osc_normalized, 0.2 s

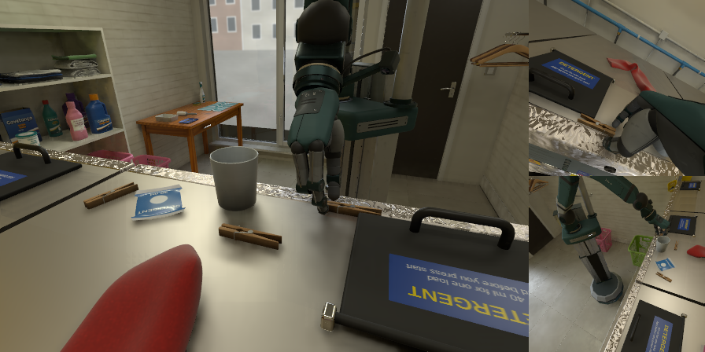R 435 531 1305, -14 20 -97, 82 57 0, 12, tips 15 28 124, 15 65 125, 6 44 74. Camera 637 801 1489, -35 -84 -42, -92 40 -2

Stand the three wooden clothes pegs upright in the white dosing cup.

[0.007, 0.001, 0.000, 0.000, 0.000, 0.000, 0.86, -0.004, 0.012, 0.001, 0.001, -0.016, 0.001, 0.000, 0.000, 0.000]
